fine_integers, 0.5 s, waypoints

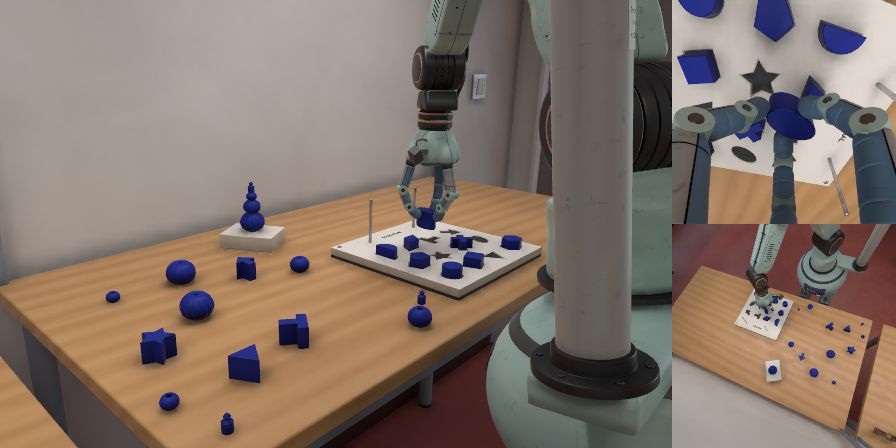R 338 -199 99, 0 1 -100, 97 -24 0, 27, tips 0 -22 146, 19 11 146, -18 10 146. Base. Camera -219 616 365, 67 -69 -29, -72 -70 0
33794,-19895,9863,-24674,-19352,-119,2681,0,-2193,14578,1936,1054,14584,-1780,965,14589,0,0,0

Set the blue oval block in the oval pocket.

30843,-31321,8114,-26904,-16238,17,1227,0,-1628,14365,1030,635,14273,-880,665,14289,3,-3,0
